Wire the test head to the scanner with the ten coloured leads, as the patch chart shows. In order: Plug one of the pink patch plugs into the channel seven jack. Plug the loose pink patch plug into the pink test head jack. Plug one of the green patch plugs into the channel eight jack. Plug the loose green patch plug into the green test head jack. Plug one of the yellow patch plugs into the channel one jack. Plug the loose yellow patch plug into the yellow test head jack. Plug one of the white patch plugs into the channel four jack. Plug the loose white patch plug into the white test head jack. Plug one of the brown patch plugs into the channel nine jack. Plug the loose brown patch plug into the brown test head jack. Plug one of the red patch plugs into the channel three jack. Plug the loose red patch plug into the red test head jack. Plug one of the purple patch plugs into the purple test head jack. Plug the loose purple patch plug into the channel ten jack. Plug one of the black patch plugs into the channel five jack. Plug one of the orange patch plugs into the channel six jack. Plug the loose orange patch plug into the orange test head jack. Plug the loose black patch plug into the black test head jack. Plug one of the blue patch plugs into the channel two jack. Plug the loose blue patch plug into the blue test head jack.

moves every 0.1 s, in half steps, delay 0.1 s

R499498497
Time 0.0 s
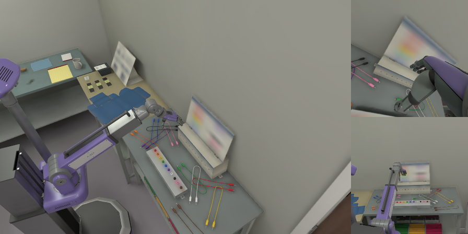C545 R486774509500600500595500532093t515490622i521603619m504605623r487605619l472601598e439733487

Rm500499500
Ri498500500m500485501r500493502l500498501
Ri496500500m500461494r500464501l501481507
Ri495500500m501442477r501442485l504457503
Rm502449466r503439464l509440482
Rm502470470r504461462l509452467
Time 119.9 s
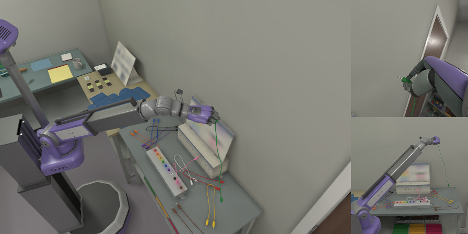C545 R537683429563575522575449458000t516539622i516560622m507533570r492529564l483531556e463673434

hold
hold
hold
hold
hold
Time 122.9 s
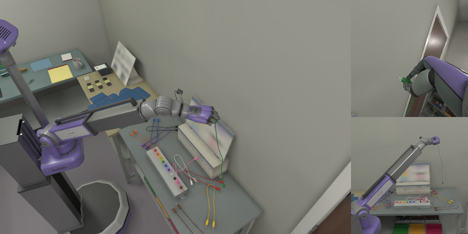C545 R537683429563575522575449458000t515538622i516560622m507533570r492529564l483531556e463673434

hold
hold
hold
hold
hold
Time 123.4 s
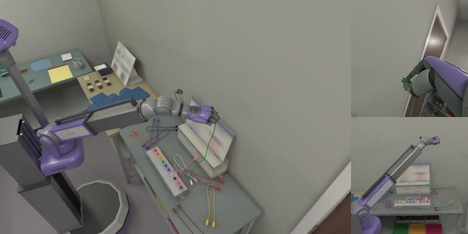C545 R537683429563575522575449458000t515538622i516560622m507533570r492529564l483531556e463673434

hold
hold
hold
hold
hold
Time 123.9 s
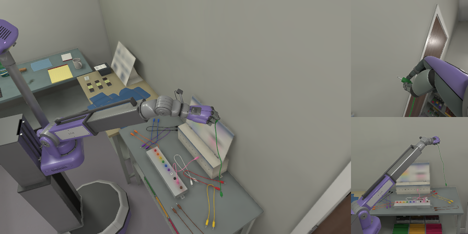C545 R537683429563575522575449458000t515538622i516560622m507533570r492529564l483531556e463673434

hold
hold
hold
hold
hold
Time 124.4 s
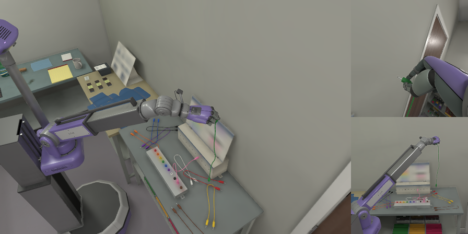C545 R537683429563575522575449458000t515538622i516560622m507533570r492529564l483531556e463673434

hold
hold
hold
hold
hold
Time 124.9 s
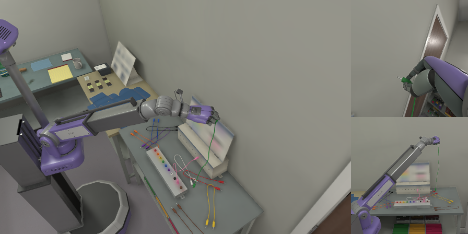C545 R537683429563575522575449458000t515538622i516560622m507533570r492529564l483531556e463673434

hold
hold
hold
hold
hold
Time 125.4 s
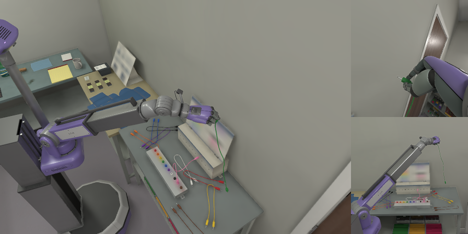C545 R537683429563575522575449458000t515538622i516560622m507533570r492529564l483531556e463673434

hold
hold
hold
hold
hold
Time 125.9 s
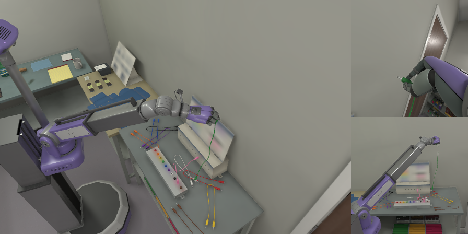C545 R537683429563575522575449458000t515538622i516560622m507533570r492529564l483531556e463673434

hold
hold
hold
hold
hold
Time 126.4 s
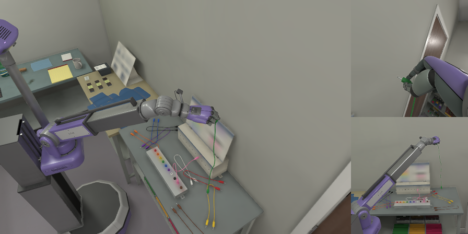C545 R537683429563575522575449458000t515538622i516560622m507533570r492529564l483531556e463673434

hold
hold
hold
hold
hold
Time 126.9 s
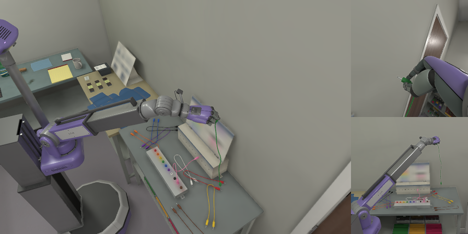C545 R537683429563575522575449458000t515538622i516560622m507533570r492529564l483531556e463673434

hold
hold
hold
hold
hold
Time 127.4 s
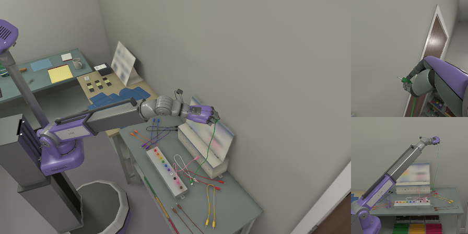C545 R537683429563575522575449458000t515538622i516560622m507533570r492529564l483531556e463673434

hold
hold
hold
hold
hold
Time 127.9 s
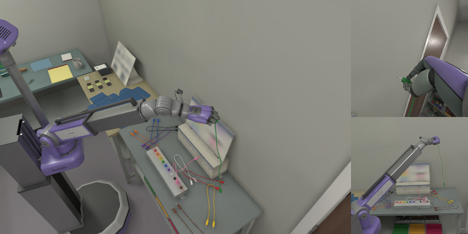C545 R537683429563575522575449458000t515538622i516560622m507533570r492529564l483531556e463673434

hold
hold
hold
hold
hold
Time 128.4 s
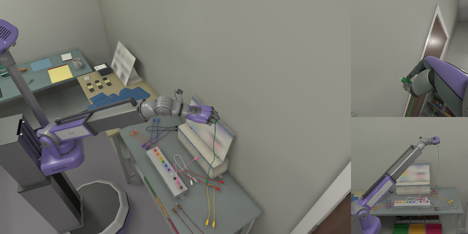C545 R537683429563575522575449458000t515538622i516560622m507533570r492529564l483531556e463673434

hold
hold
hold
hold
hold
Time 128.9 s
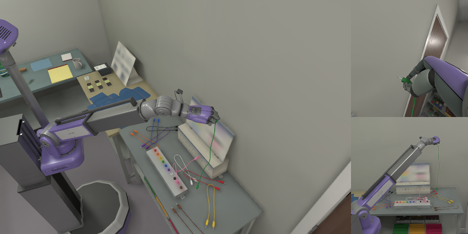C545 R537683429563575522575449458000t515538622i516560622m507533570r492529564l483531556e463673434

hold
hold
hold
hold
R497506498
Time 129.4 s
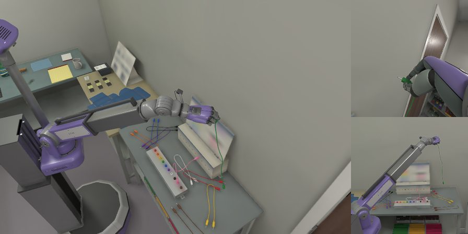C545 R537683429563575522575449458000t515538622i516560622m507533570r492529564l483531556e463673434

R494516494
R492530493
R492538493
R492546493
R493552492
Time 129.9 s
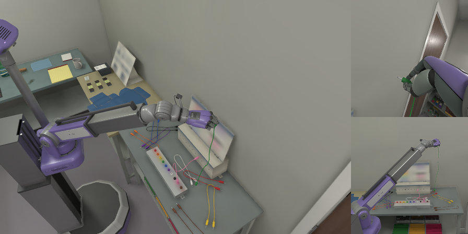C545 R536689428563575522575449458000t515538622i516560622m507533570r492529564l483531556e462678433

R493556492
R492556493
R492558493
R492554493
R492550493
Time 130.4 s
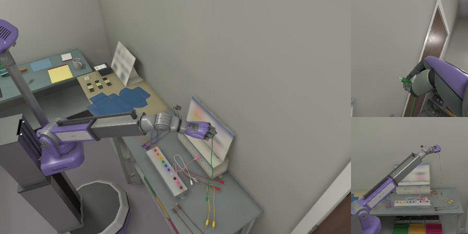C545 R535703426563574522575449458000t515538622i516560622m507533570r492529564l483531556e460691431

R492542493
R491534495
R491526495
R495516497
R497510498
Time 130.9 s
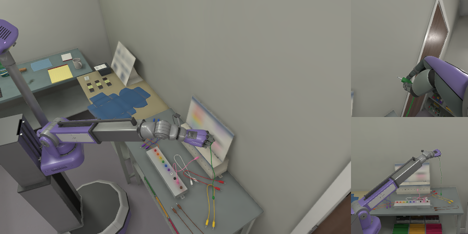C545 R534714424563575522575449458000t515538622i516560622m507533570r492529564l483531556e458700430

R498508499
R497508501
R497510501
R497510501
R497510501
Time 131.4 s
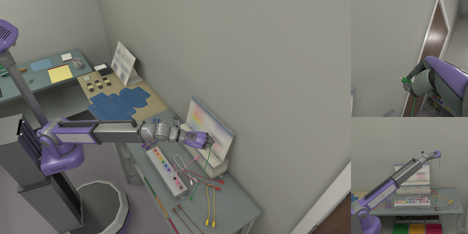C545 R534717424563575522575449458000t515538622i516560622m507533570r492529564l483531556e458703430

R497508501
R497508501
R497508501
R497508501
R498510499
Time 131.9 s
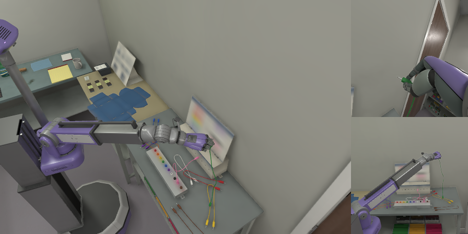C545 R534719424563575522575449458000t515538622i516560622m507533570r492529564l483531556e458706430

R498512499
R497514501
R497514501
R499516502
hold
